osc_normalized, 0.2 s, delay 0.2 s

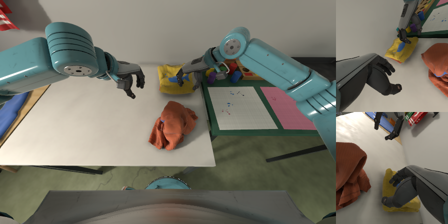R 554 -89 884, 0 0 -100, 44 90 0, 46, tips 16 17 124, 21 78 125, 4 78 125. L 478 116 933, 0 -2 -100, -94 35 -1, 40, tips 15 -19 124, 21 -74 125, 4 -75 125. Base. Head 0 57. Camera 183 0 1242, 54 0 -84, 0 -100 0

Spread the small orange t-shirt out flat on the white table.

[0.011, -0.056, 0.008, 0.001, -0.001, -0.157, -0.04, 0.000, 0.000, 0.000, 0.000, 0.000, 0.000, 0.000, 0.000, 0.000, -0.059, -0.047, -0.049, -0.020, 0.010, 0.001, 0.16, 0.000, 0.000, 0.000, 0.000, 0.000, 0.000, 0.000, 0.000, 0.000, 0.000, 0.000, 0.000, 0.000, 0.000]
